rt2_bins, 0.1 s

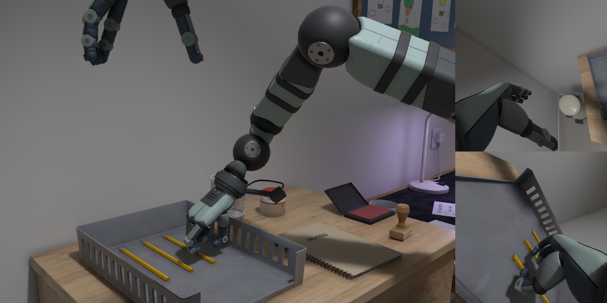R 541 -311 25, 12 -11 -99, 71 71 1, 19, tips 14 17 90, 14 61 92, 5 37 62, -8 34 55. L 561 -2 377, 0 0 -100, -100 0 0, 81, tips 13 10 103, 18 -89 104, 3 -89 105, -11 -90 102. Camera 445 464 372, 7 -98 -20, -100 -7 0

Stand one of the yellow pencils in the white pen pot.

0 128 128 126 128 128 128 195 128 128 128 128 128 128 128 128 128 128 128 128 128 128 128 128 128 128 0 128 128 128 128 128 128 128 128 128 128 128 128
